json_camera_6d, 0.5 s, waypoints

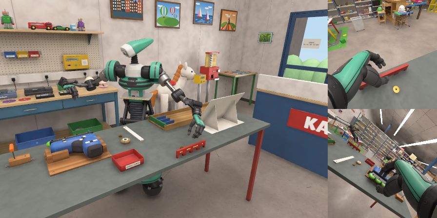R -698 -91 1610, 39 91 -13, 58 -35 -74, 33, tips 15 23 124, 24 71 125, 6 71 125, -10 40 66, -21 39 60. L 178 164 1299, -46 89 0, -52 -26 81, 33, tips 15 -22 125, 24 -71 125, 6 -70 125, -10 -40 66, -22 -39 60. Base. Camera 697, 2 -94 -33
{"right": {"position": [-0.698, -0.091, 1.610], "rotation": [0.717, -0.211, 0.664, 0.577, -0.354, -0.736], "gripper": 0.033, "thumb": [0.015, 0.023, 0.124], "index": [0.024, 0.071, 0.125], "middle": [0.006, 0.071, 0.125], "ring": [-0.010, 0.040, 0.066], "little": [-0.021, 0.039, 0.060]}, "left": {"position": [0.178, 0.164, 1.299], "rotation": [-0.723, -0.372, -0.582, -0.520, -0.263, 0.813], "gripper": 0.033, "thumb": [0.015, -0.022, 0.125], "index": [0.024, -0.071, 0.125], "middle": [0.006, -0.070, 0.125], "ring": [-0.010, -0.040, 0.066], "little": [-0.022, -0.039, 0.060]}, "base": [0.000, 0.000, 0.000]}

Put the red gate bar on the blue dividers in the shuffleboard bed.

{"right": {"position": [-0.698, -0.091, 1.610], "rotation": [0.717, -0.211, 0.664, 0.577, -0.355, -0.736], "gripper": 0.033, "thumb": [0.015, 0.023, 0.124], "index": [0.023, 0.071, 0.125], "middle": [0.006, 0.071, 0.125], "ring": [-0.010, 0.040, 0.065], "little": [-0.021, 0.039, 0.059]}, "left": {"position": [0.182, 0.192, 1.298], "rotation": [-0.679, -0.344, -0.649, -0.585, -0.281, 0.761], "gripper": 0.033, "thumb": [0.015, -0.023, 0.125], "index": [0.023, -0.071, 0.125], "middle": [0.006, -0.071, 0.125], "ring": [-0.010, -0.040, 0.066], "little": [-0.021, -0.040, 0.060]}, "base": [0.000, 0.000, 0.000]}
